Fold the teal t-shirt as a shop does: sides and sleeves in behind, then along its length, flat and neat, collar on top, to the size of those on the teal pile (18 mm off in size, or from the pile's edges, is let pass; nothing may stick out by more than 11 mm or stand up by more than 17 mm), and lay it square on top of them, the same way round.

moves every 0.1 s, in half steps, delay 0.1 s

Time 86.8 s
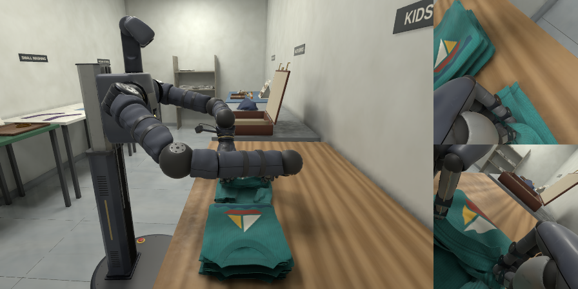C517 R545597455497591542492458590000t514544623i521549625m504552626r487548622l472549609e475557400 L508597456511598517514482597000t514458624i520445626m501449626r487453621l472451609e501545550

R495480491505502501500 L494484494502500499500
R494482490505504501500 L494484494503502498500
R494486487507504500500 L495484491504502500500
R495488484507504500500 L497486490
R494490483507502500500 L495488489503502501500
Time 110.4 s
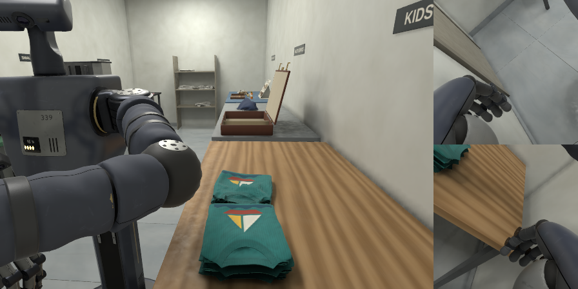C517 R425576323509599490597489479050t515515624i521579625m504579625r487580622l472582610e321551342 L415576284510599505597492479050t515486624i521421625m504421625r487420622l472418609e485536332

hold
hold
B499500500
B491500500
B478500500
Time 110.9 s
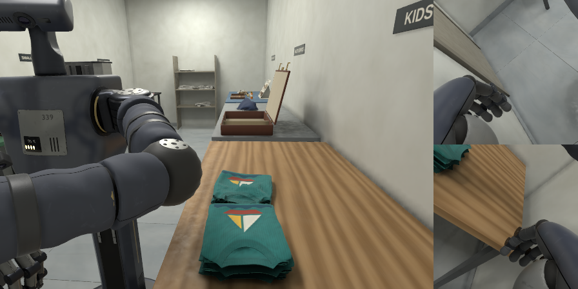C517 R425576324509599490597489479050t515515624i521579625m504579625r487580622l472582610e321551344 L415576285510599505597492479050t515486624i521421625m504421625r487420622l472418609e485536333

B462500501
B451500501
B444500501
B443500501
B448500501
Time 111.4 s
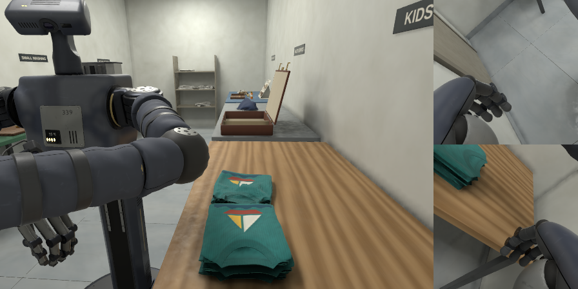C517 R428575348509599489597489479050t515515624i521579625m504579625r487580622l472582610e324551369 L418575309509599505597492479050t515486624i521421625m504421625r487420622l472418609e488536359

B459500501
B473500501
B488500501
B498500503
B501500509
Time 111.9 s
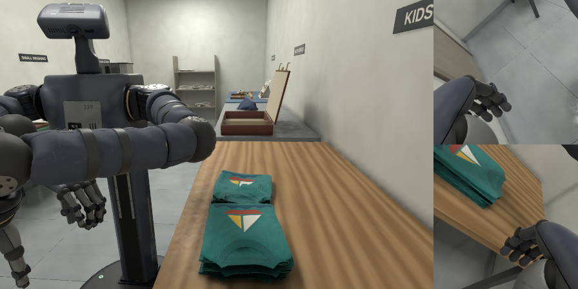C517 R431575364509599489597489480050t515515624i521579625m504579625r487580622l472582610e326551381 L420575325509599505598492480050t515486624i521421625m504421625r487420622l472418609e490536372

B501500516
B500500524
R503498505 B500500530
L503500501 B500500537
B500500543
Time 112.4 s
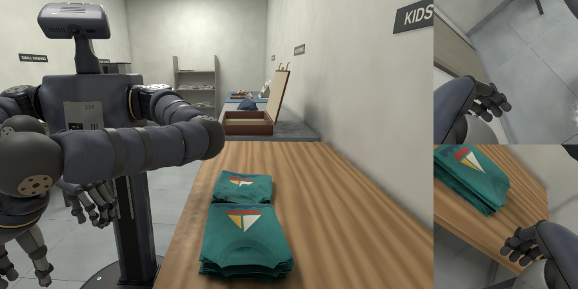C517 R439575366510599490599489488050t515515624i521579625m504579625r487580622l472582610e335551374 L432576326509599506599492488050t515486624i521421625m504421625r487420622l472418609e499536380

B500500548
B500500553
B500500559
R501500502 L501498502 B500500564
B500500569
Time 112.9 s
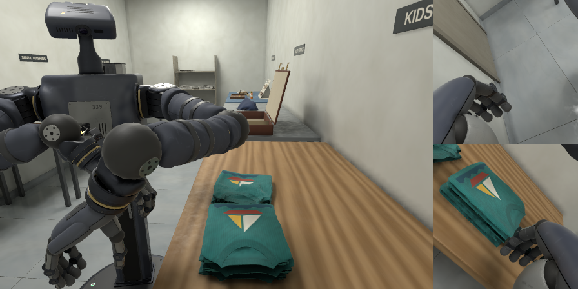C517 R458575375511599492599489507050t515515624i521579625m504579625r487580622l472582610e356551363 L459576335508599507599492507050t515486624i521421625m504421625r487420622l472418609e515536402

B500500572
R501498502 L501500502 B500500576
B500500579
B500500582
B500500583
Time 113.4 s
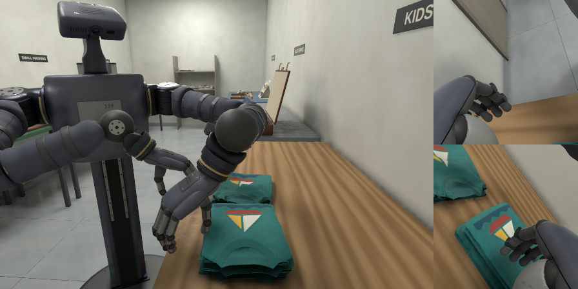C517 R480575393513599495594489531050t515515624i521579625m504579625r487580622l472582610e381551355 L491576354506599509595492532050t515486624i521421625m504421625r487420622l472418609e527536430

B500500585
B500500586
B500500586
B500500586
B500500585
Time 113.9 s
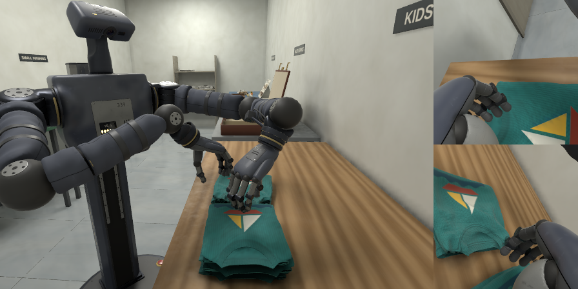C517 R501575424514599500578489562050t515515624i521579625m504579625r487580622l472582610e424551356 L525576391502599510578492562050t515486624i521421625m504421625r487420622l472418609e533536480

B500500584
B500500582
B500500580
B500500577
B500500573
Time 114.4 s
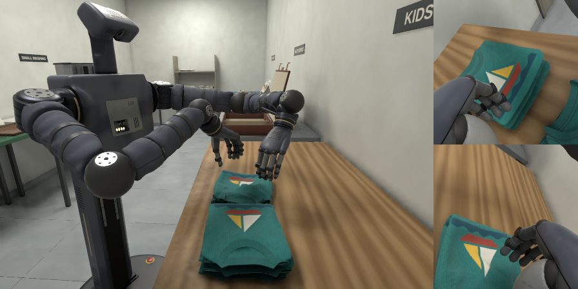C517 R510575454513599504558489581050t515515624i521579625m504579625r487580622l472582610e451551365 L542576429499599511558492581050t515486624i521421625m504421625r487420622l472418609e526536512

B500500569
B500500565
R499500498 B500500560
B500500555
B500500550
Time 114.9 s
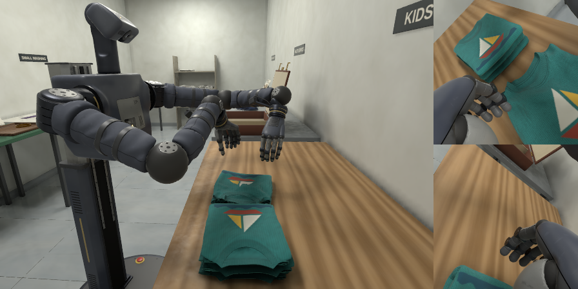C517 R510575484512599507534489593050t515515624i521579625m504579625r487580622l472582610e479551385 L547576468496599510534492594050t515486624i521421625m504421625r487420622l472418609e508536546

B500500544
L501500497 B500500537
B500500531
R501500497 B500500525
L499498498 B500500518
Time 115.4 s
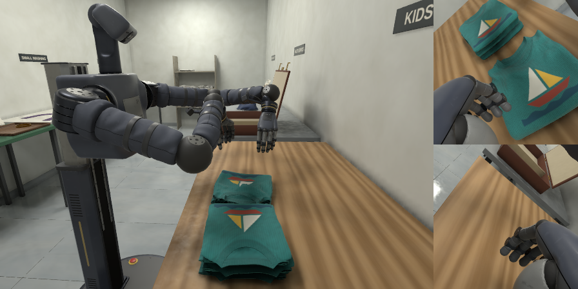C517 R507575499510599509521489597050t515515624i521579625m504579625r487580622l472582610e488551394 L546576488495599509521492597050t515486624i521421625m504421625r487420622l472418609e499536558

R501500497 L498498497 B500500511
B501500506
L501500497 B506500512
B515500528
R502500503 L503502505 B524501545
